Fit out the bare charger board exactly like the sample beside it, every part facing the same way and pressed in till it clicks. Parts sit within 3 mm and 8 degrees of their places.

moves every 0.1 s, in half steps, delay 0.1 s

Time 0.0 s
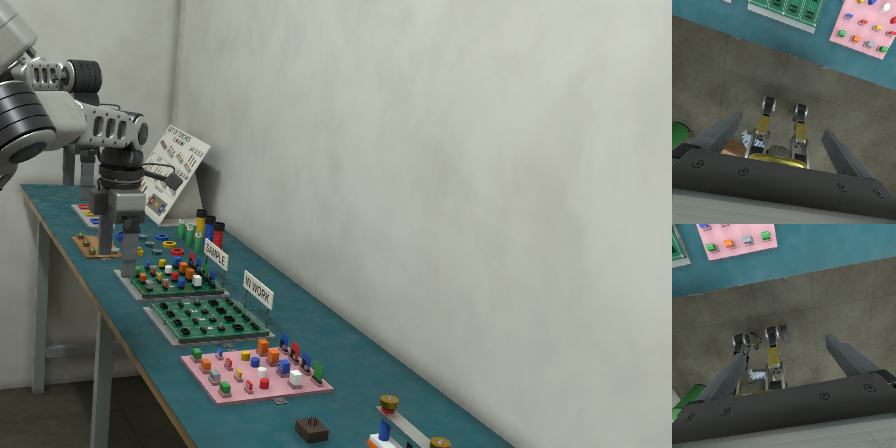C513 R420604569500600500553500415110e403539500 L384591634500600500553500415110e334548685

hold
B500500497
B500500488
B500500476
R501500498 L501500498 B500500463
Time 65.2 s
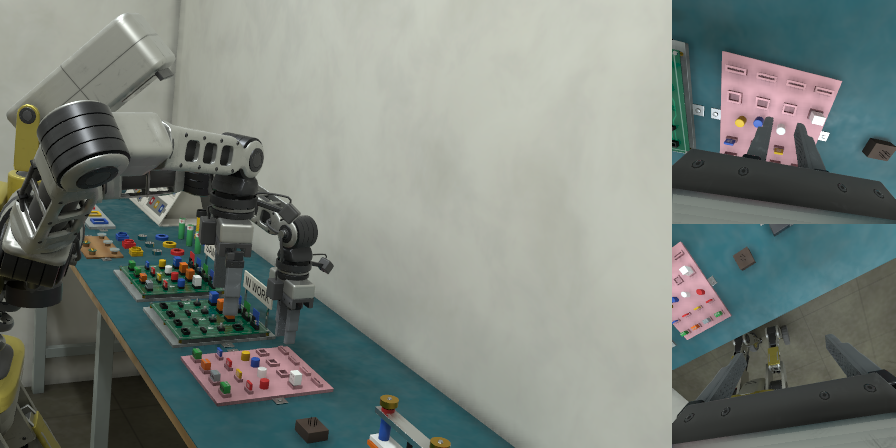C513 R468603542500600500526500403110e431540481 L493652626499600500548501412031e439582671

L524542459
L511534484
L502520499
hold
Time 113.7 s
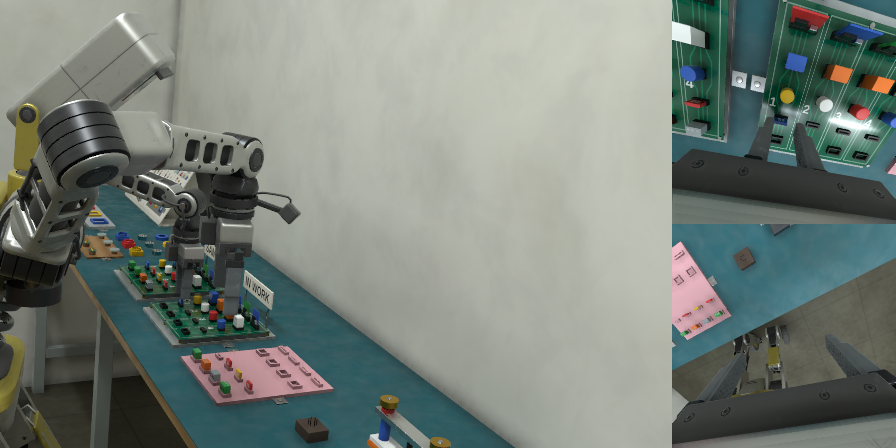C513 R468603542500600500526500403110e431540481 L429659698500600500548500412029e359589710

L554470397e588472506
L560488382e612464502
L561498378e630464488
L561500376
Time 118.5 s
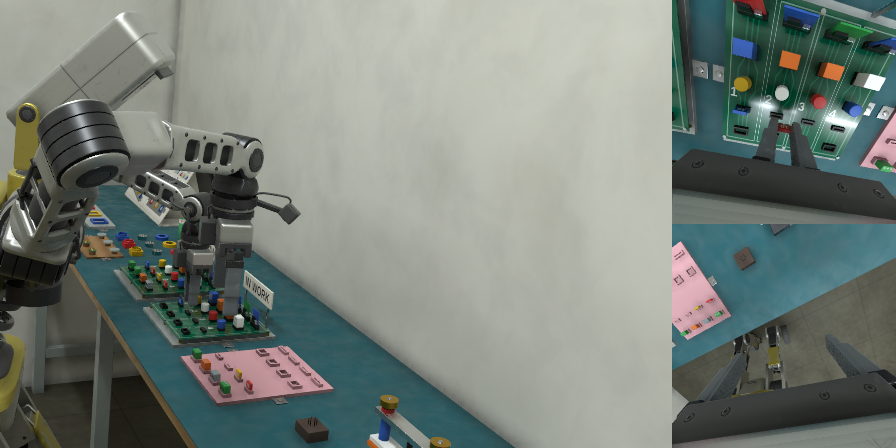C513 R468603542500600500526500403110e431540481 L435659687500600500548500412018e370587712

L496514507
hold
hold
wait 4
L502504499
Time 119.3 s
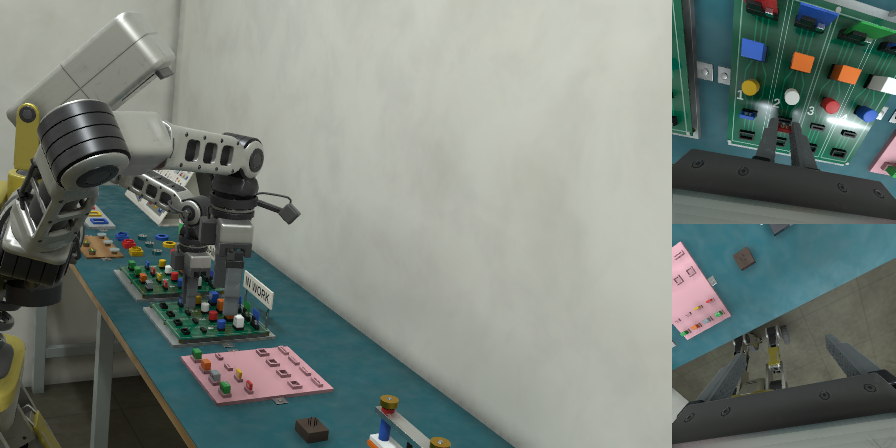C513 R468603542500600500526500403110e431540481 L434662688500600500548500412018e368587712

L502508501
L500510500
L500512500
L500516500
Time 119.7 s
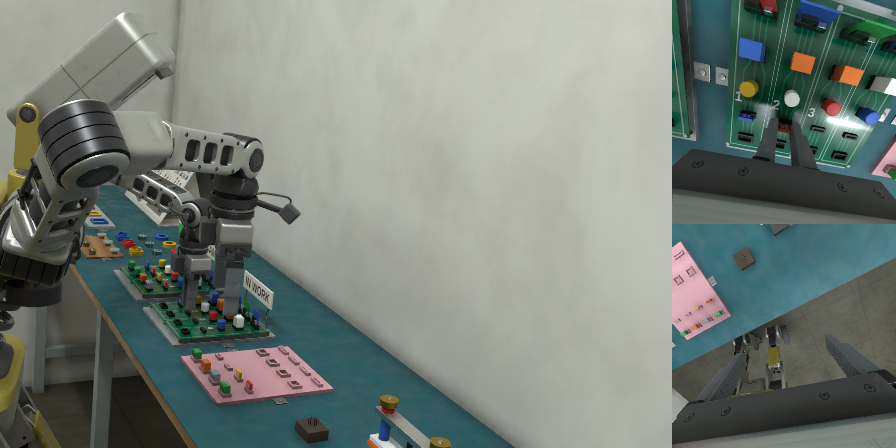C513 R468603542500600500526500403110e431540481 L434663688500600500548500412018e369587712

L498522501
L496526501
L496530501499500502500
L496528501
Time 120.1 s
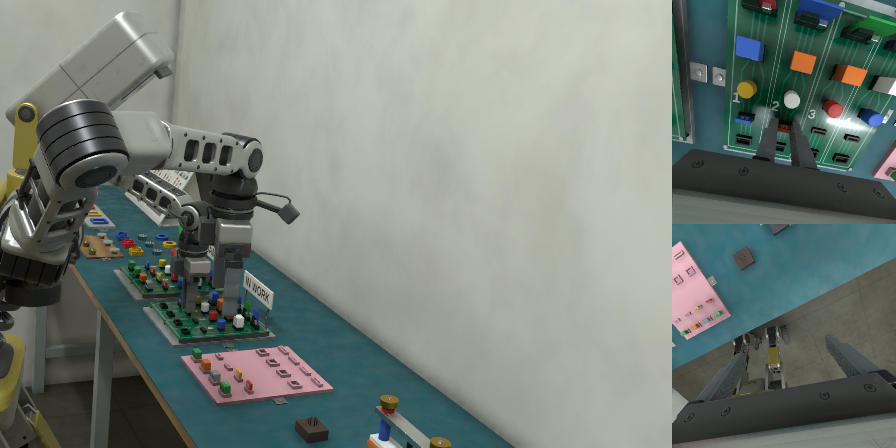C513 R468603542500600500526500403110e431540481 L434665688500600500548500412018e369588712

L496528501
L496530501
L496532501
L494534500
L494534500
L494534500
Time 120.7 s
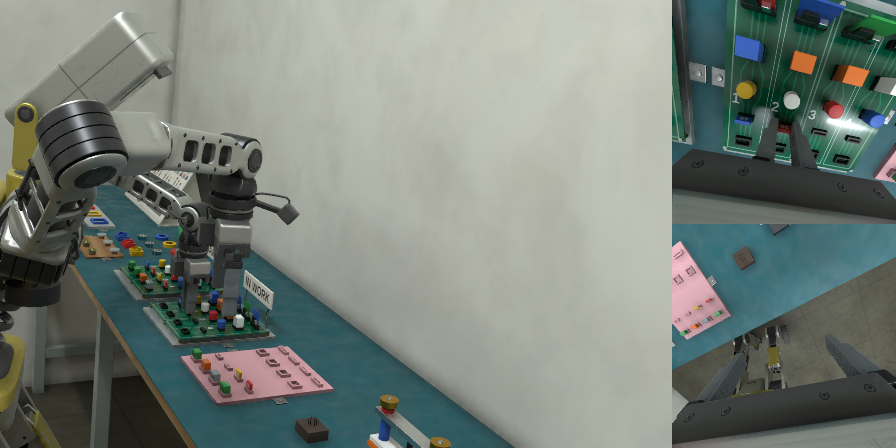C513 R468604542500600500526500403110e431540481 L434665688500600501548500412018e369588712

L494534500499500504500
hold
L494532500
L496520501
L498508501499500502500
L498500499
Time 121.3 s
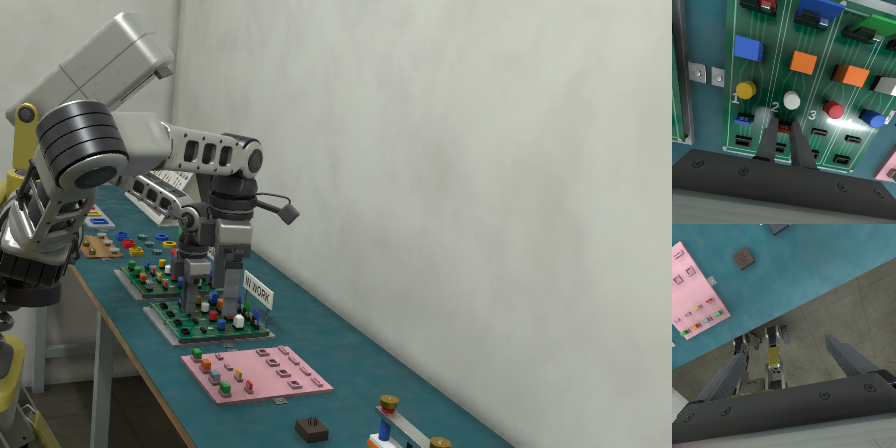C513 R468604542500600500526500403110e431540481 L434665688500600500548500412018e369588712

L500496500
L500494500
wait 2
L500496500500500500511
hold
L501480498
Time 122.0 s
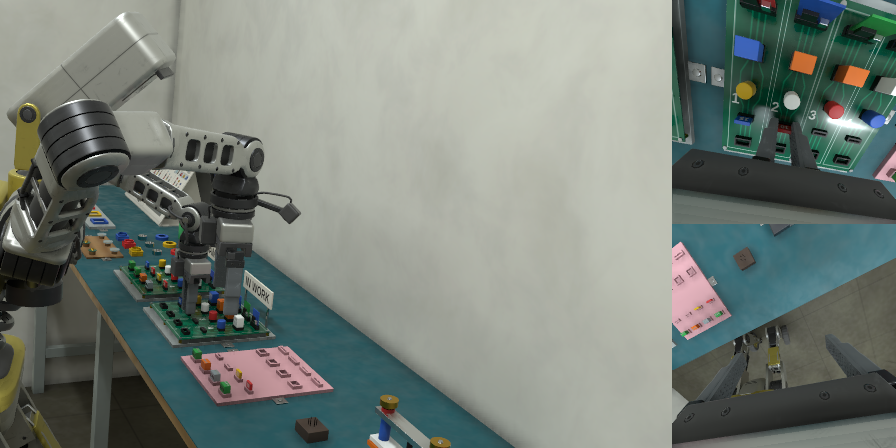C513 R468603542500600500526500403110e431540481 L434665688500600500548500412018e369588712

L504460493
L517440469
L529440442e544472498
L544464417
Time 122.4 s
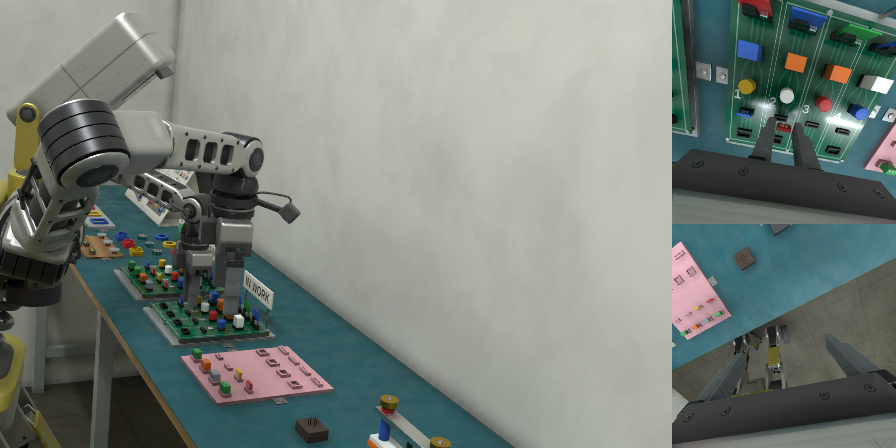C513 R468603542500600500526500403110e431540481 L435658686500600500548500412029e370587712

L553484400
L553496390
L554500388
L556502389
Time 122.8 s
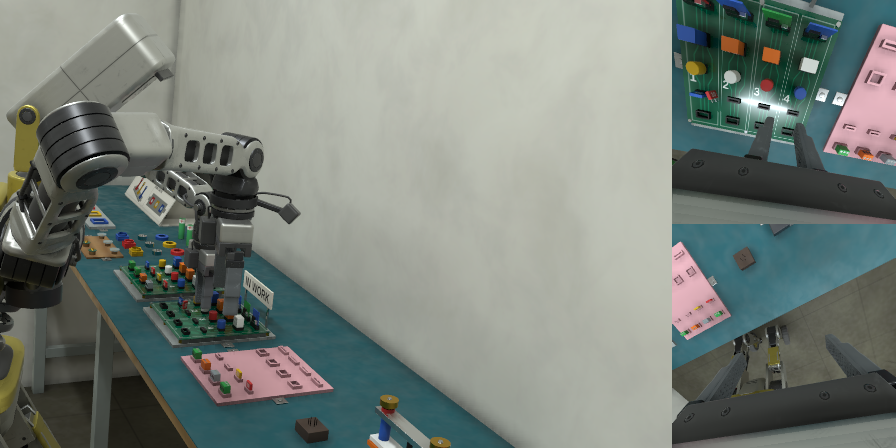C513 R468603542500600500526500403110e431540481 L446653666499600500548501412029e391580709

L558500389
L557500391e608488432
L555502391
L557504391
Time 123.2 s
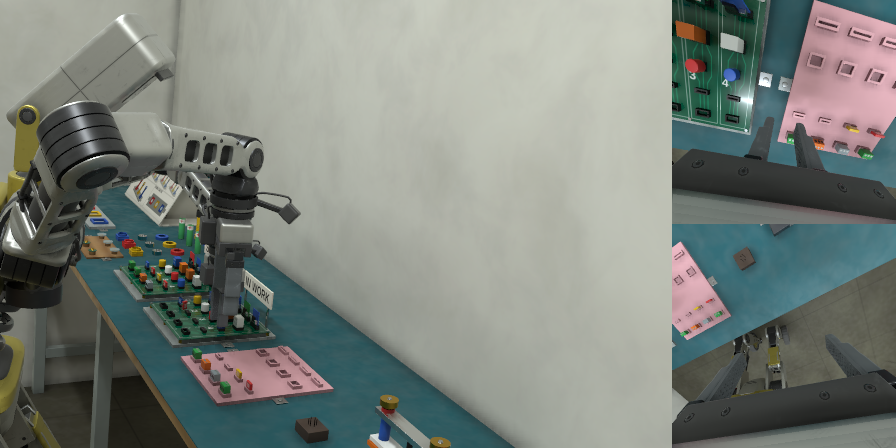C513 R468603542500600500526500403110e431540481 L458653642499600500548501412029e416578697

L555510393
L546524411
L533538432
L521540462
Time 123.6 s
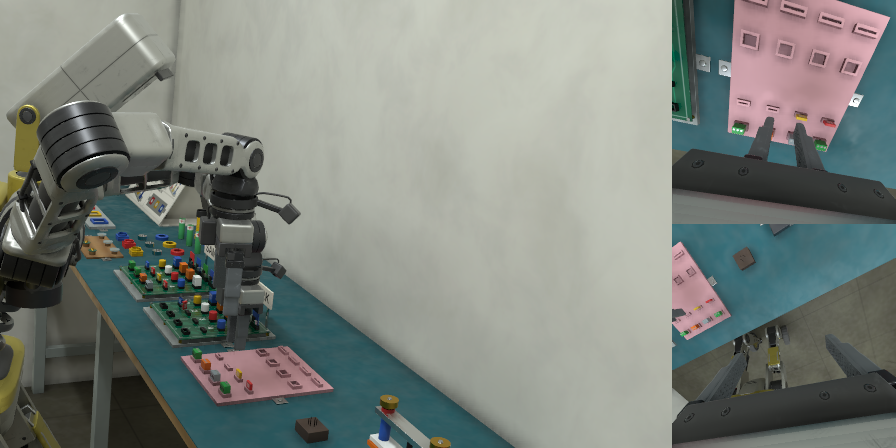C513 R468603542500600500526500403110e431540481 L469656620499600500548501412029e433580680

L508532486
L502516499
hold
L500500500
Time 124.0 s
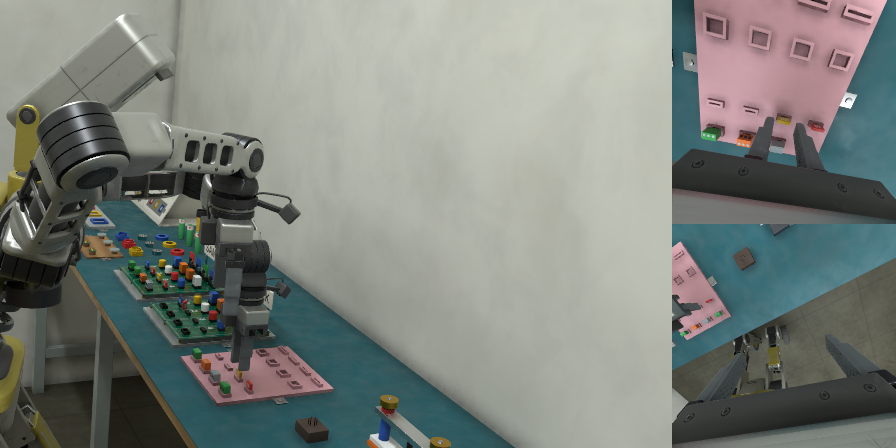C513 R468603542500600500526500403110e431540481 L471662615499600500548500412029e437584674

hold
hold
L500510500
L500518500
L500522500
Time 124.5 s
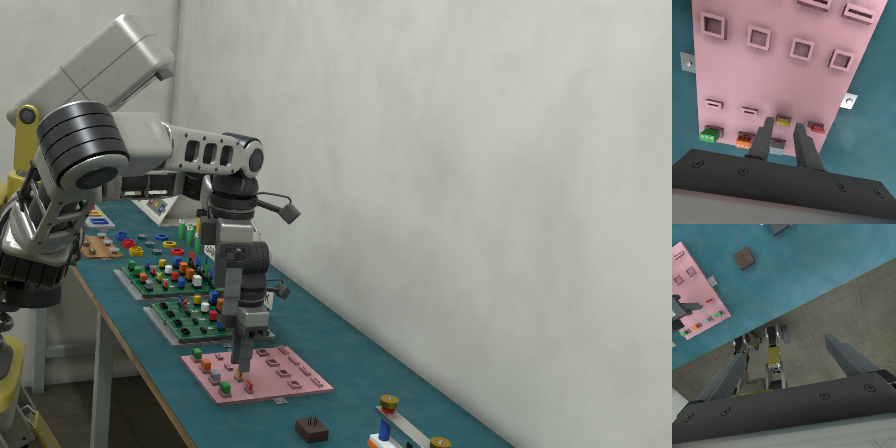C513 R468603542500600500526500403110e431540481 L471663615500600500548500412029e437585674

L500518500
L500514500
L500508500
hold
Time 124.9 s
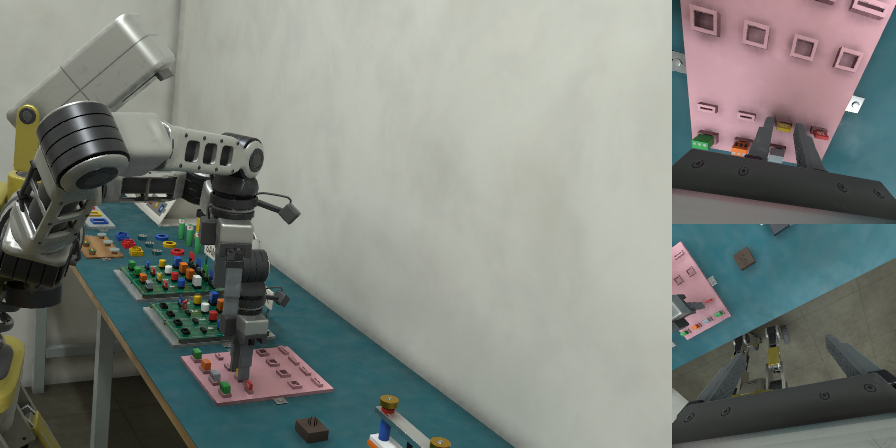C513 R468603542500600500526500403110e431540481 L471667615500600500548500412029e437587674

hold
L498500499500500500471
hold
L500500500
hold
